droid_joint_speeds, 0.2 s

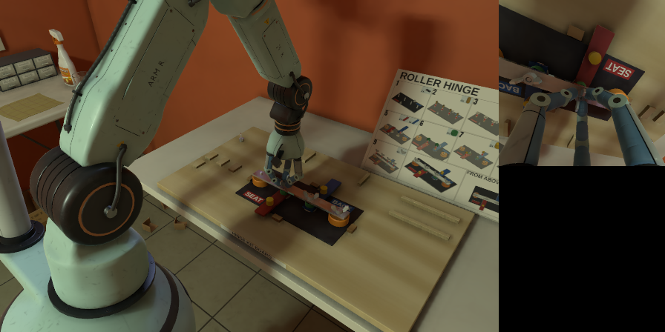R joints 4 29 112 5 32 -88, 439 -23 75, -1 4 -100, 16 99 3, 12, tips 0 -16 146, 10 6 147, -12 8 147. Torso joints 279. Base. Camera -188 -453 650, 62 54 -57, 64 -77 -4

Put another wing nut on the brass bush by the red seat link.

[-0.01, -0.02, 0.05, 0.02, -0.10, 1.73, 1.00, 0.000, 0.000, 0.000, 0.000, 0.000, 0.000, 0.000, 0.000, 0.000, 0.000, 0.000, 0.000, 0.00]
